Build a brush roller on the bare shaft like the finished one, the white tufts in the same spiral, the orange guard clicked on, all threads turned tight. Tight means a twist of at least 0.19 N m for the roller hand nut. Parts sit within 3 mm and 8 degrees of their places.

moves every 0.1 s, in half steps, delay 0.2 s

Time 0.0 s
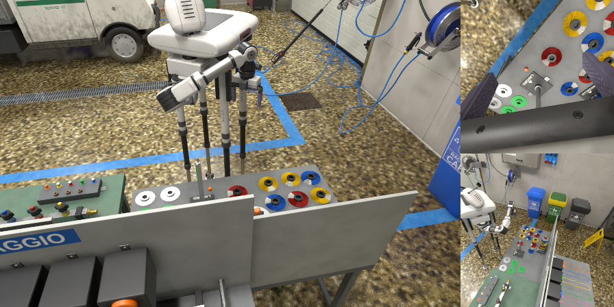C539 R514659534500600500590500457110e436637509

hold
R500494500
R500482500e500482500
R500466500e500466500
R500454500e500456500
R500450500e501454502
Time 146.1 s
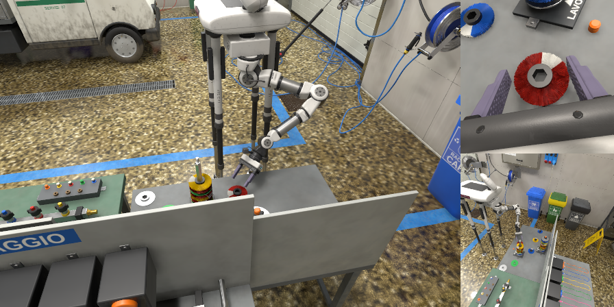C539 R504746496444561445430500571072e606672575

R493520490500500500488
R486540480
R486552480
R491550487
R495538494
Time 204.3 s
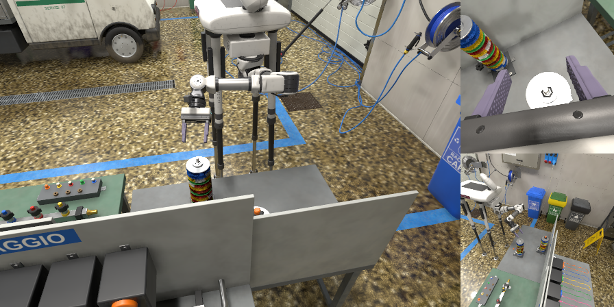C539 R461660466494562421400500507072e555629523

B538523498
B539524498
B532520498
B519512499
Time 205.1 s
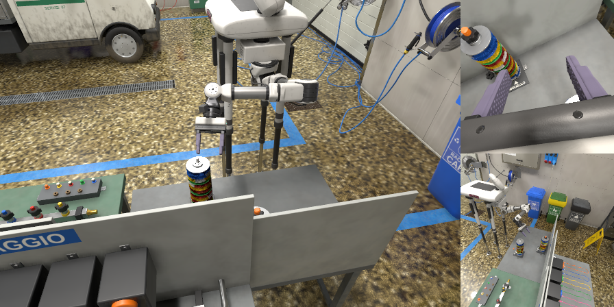C539 R476660450494562421400500508072e570629506

hold
hold
hold
R517502498500502500484
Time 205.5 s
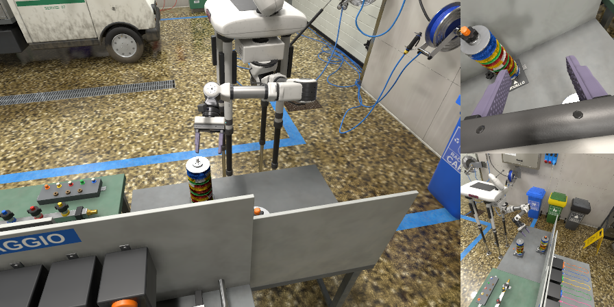C539 R475660450494562421400500508072e569629507

R538510495502502499500
R555526490503502501500
R567542487503502501500
R577556484502502499500
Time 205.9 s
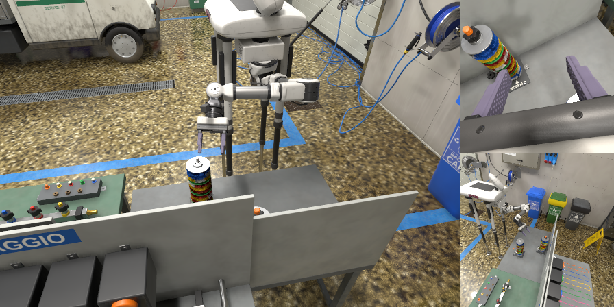C539 R479660450493562422400500509072e573630508

R580562480504504500500
R580566478
R578568477502502499500e563538540
R576570473502502499500
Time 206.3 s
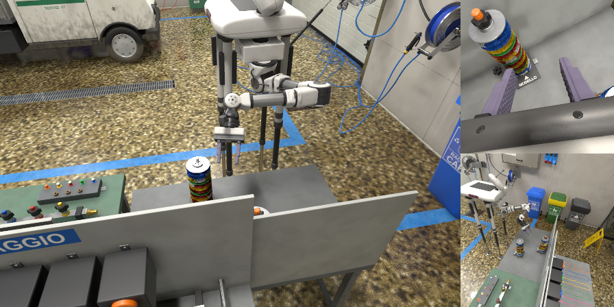C539 R493670447492563423401500510056e588638514

R573570472503502501500
R572570469503502501500
R570572465502502499500
R568572461502504499500
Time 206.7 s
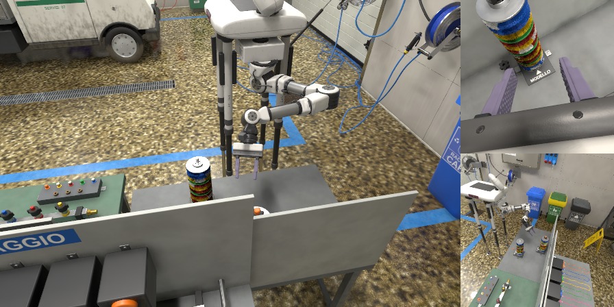C539 R511687441490565424401500512056e600647523

R565574461
R562574458503502501500
R558574455504502500500
R556574452504502498500
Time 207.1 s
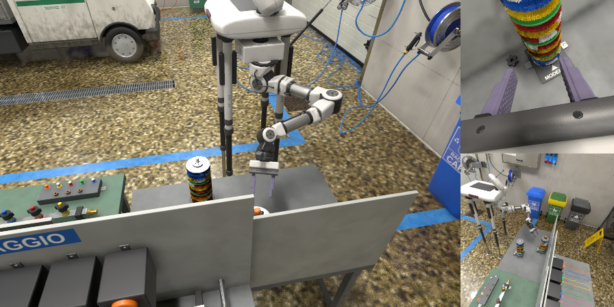C539 R525700433489566425401500514056e606656529

R552576447502504499500
R547576443502504499500
R544574440502502499500
R535574436503502501500
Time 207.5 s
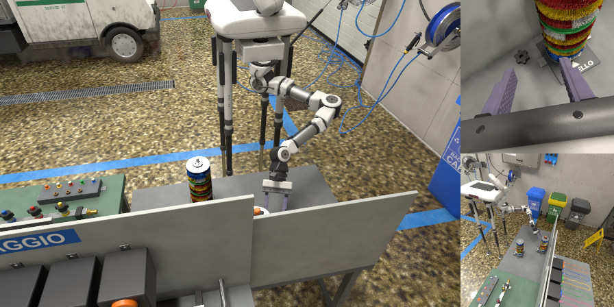C539 R537717423488568427401500516056e607663530

R529574432504504500500
R521566434
R512556438502502499500
R503542452502502499500
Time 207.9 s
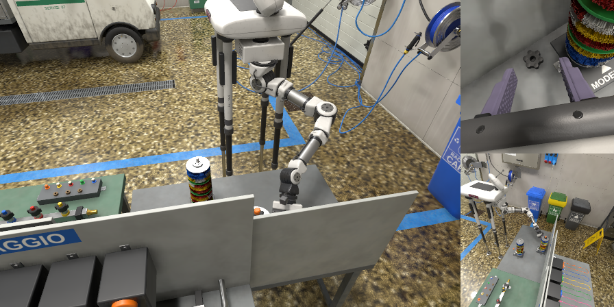C539 R546735408486570430402500519056e600669524

R499528467502502499500
R498514483
hold
hold
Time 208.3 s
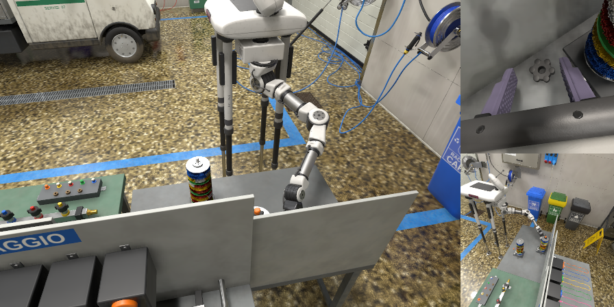C539 R548745397485571431402500521056e591673516

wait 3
R498500501
hold
R498500501
hold
hold
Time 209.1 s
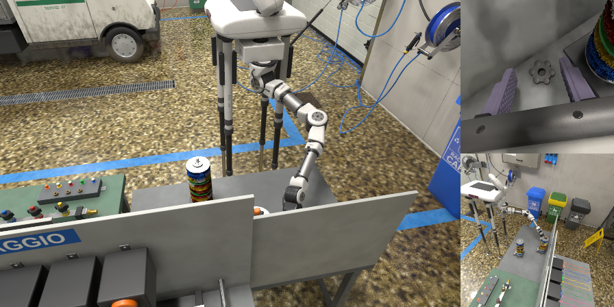C539 R548745397485571431402500521056e591673516

hold
R498526487500496500500
R495554476500492500500
R494562479500492500500
R498552487
R500536496
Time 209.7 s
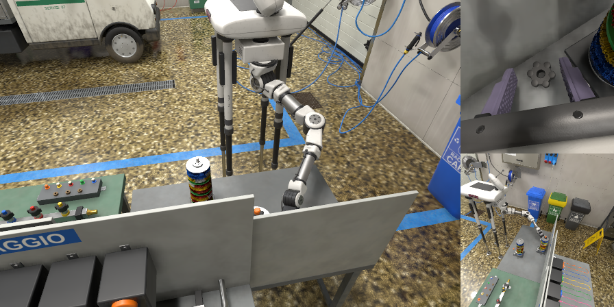C539 R547751394487571431402500518056e586677514

R501522497
R500512500
hold
hold
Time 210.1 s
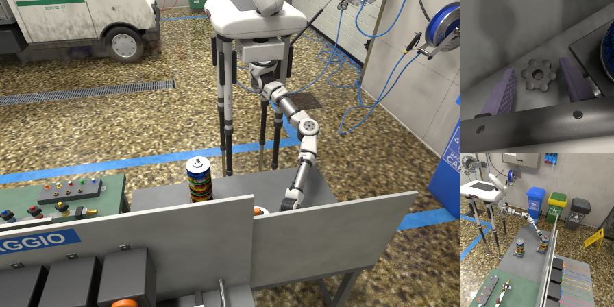C539 R547759393488571430401500516056e582682512

R500498500500498500460
R500500500500498500460
R500500500500500500460
hold
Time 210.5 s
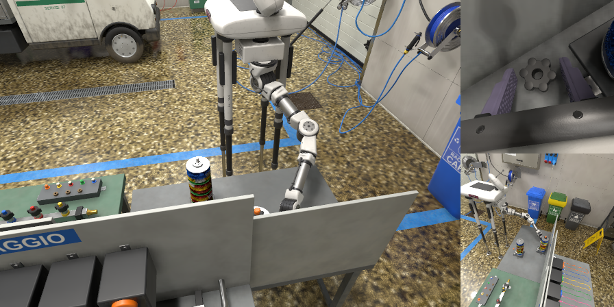C539 R547760393488571430401500516056e582683513

hold
R500500500500500500460
R500500500500500500490
R500500500500500500490
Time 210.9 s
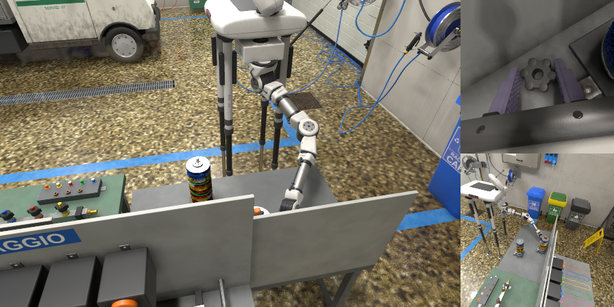C539 R547760393489571430401500516043e582683513

R500500500500500500490
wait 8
R500480504500502500500
R500458513500504500500e529466508
R497436530500506500500
R492426547500510500500
R484422562500512500500
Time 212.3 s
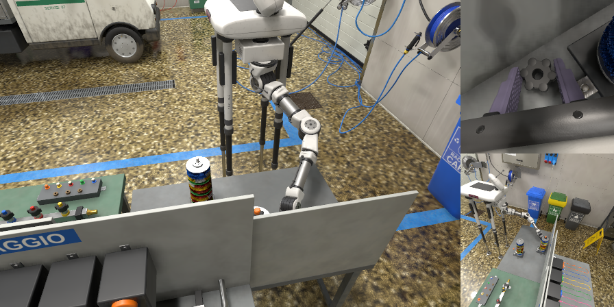C539 R547755394488571430402500517042e584680513

R478420572501510502500
R471420575501510502500
R463422574502510499500
R456426573502510499500
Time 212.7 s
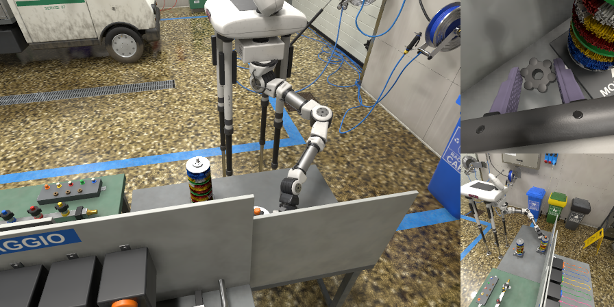C539 R544739406483570431403500524042e598669521

R450426570500512500500
R445426568500512500500
R438428564500510500500
R434428560501508502500
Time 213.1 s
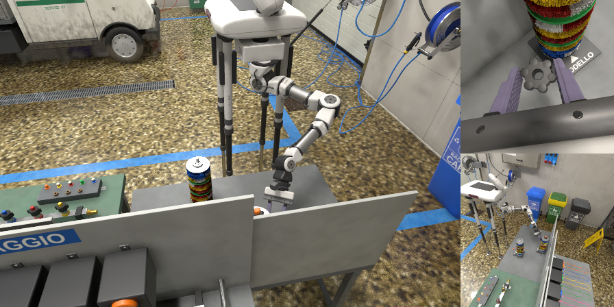C539 R536725420479571432405500530042e606659528

R429430556501508502500
R426432553502510499500
R422434550500510500500
R419436547500508500500
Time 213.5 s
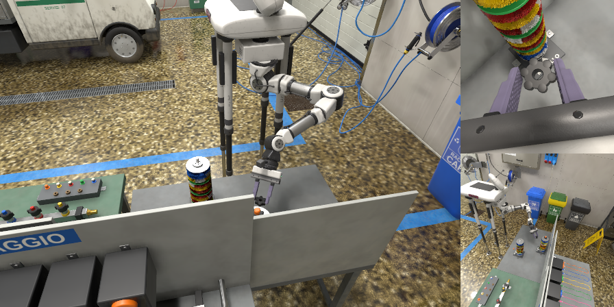C539 R523709434474571434407500536042e607651530

R417438544500508500500
R413440541500508500500
R411442540500508500500e453460465
R409444537500506500500e448458463
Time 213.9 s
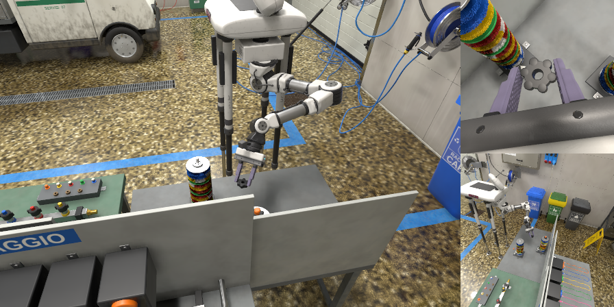C539 R504693446470571436410500543042e602642525

R407448538500506500500e444460463
R406454540500508500500
R406458540
R413468541500504500500
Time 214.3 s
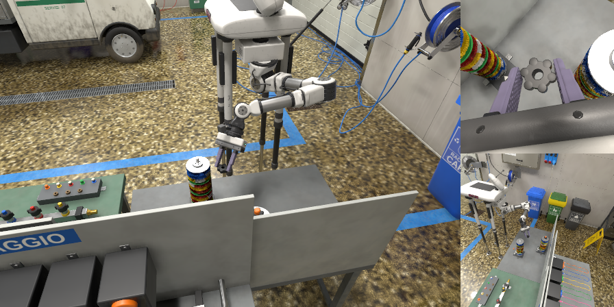C539 R484681454467571438412500548042e591634518

R422480541500504500500
R441490534501504502500
R462498526
R482500513
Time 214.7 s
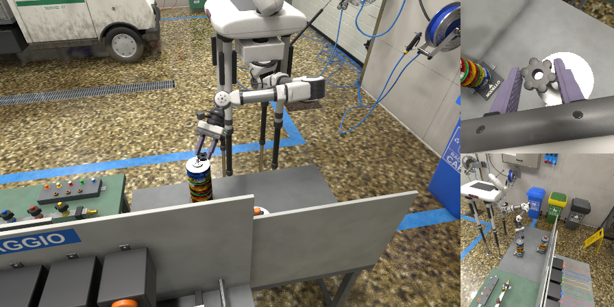C539 R466674463464571439414500551042e577629510

hold
R500500500
hold
hold
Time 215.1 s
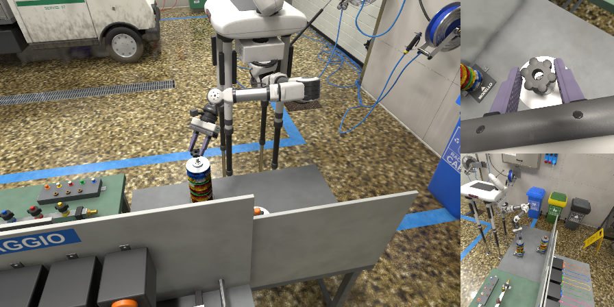C539 R460674467463571440414500552042e573628508

R502504499499496498500
R504510498499492498500
R502512499500490500500
R500512500500490500500e489494496
R500512500
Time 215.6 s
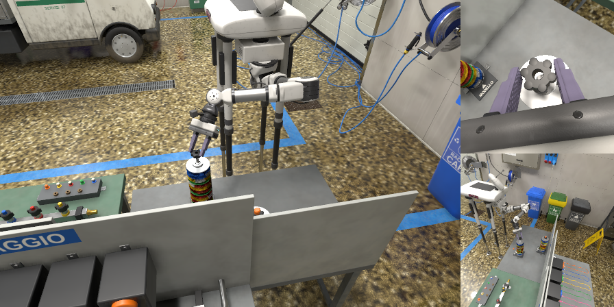C539 R461675466466571438412500548042e572628508

R500510500500498500500
R500512500
R500512500
R500512500
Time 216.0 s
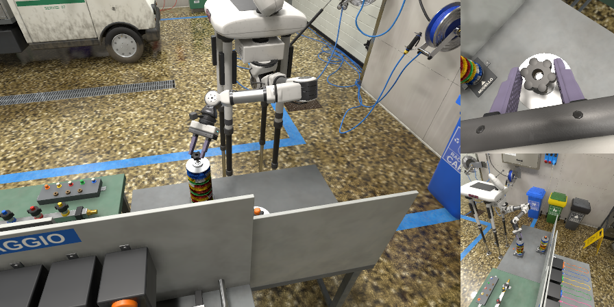C539 R461678466468571437411500545042e570628507

R500510500
R500510500
R500510500
R500512500
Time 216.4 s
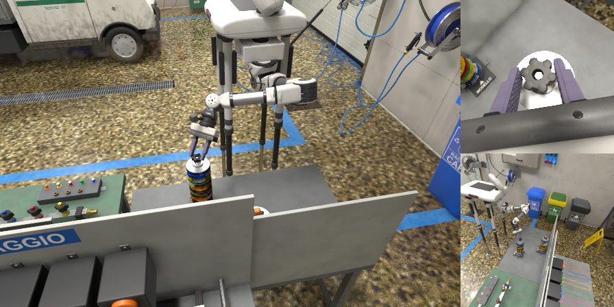C539 R461680466468571437411500545042e570629507

R500512500
R500512500
R500500500
hold
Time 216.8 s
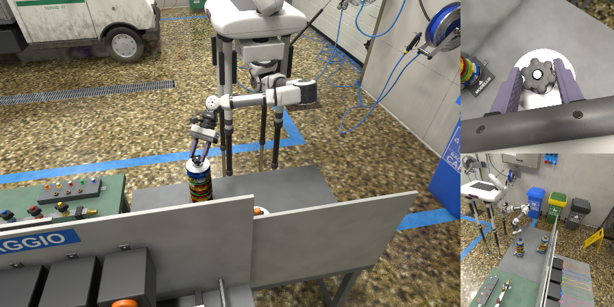C539 R461682466468571437411500545041e570630506

hold
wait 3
R500500500500500500515
R500500500502500499500
R500500500510498497500
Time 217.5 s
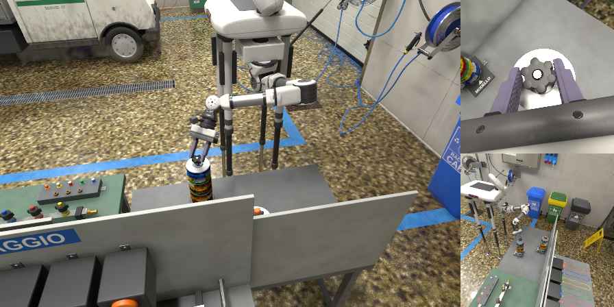C539 R461682466468571437411500545041e570630506

R501502502517498494500
R501502502523498488500
R501500502529498486500
R501500502530498485500
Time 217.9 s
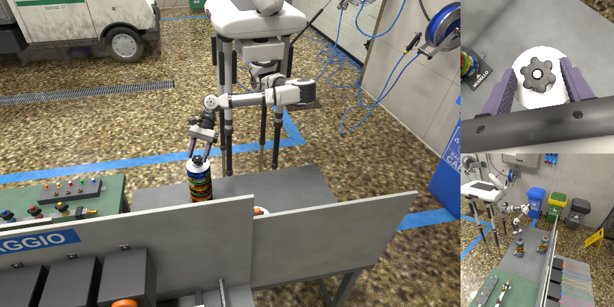C539 R461682467472577443410500544056e568630506

R501502502530498485500
R501502502530496485500
R501502502530496487500
R501502502530498487500
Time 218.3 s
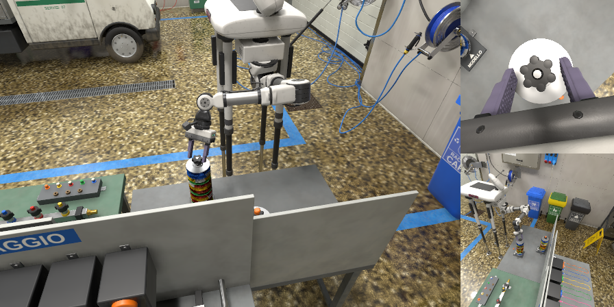C539 R461682467480589459410500543056e562629504

R501502502530498485500e462502490
R502502504530496485500
R502502504530496487500
R502504504526498489500
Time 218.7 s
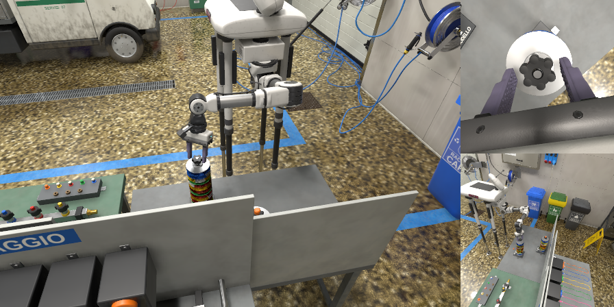C539 R461683467492598483408500540056e555630502

R501502502519492493500
R500500500512456496500e485492501
R500500500504418498500
R500500500499402498500e496480506
